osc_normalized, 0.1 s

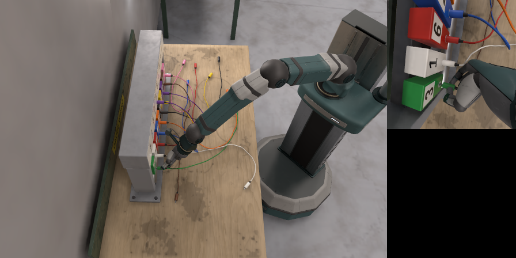R 786 -248 108, 91 3 -42, -38 -33 -86, 2, tips 17 34 107, 18 57 109, 7 45 63. Base. Camera 1082 281 1340, -36 -40 -84, -74 67 0

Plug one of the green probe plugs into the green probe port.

[0.006, -0.005, -0.002, 0.000, 0.000, 0.000, 1.00, 0.000, 0.000, 0.000, 0.000, 0.000, 0.000, 0.000, 0.000, 0.000, 0.000, 0.000, 0.000]
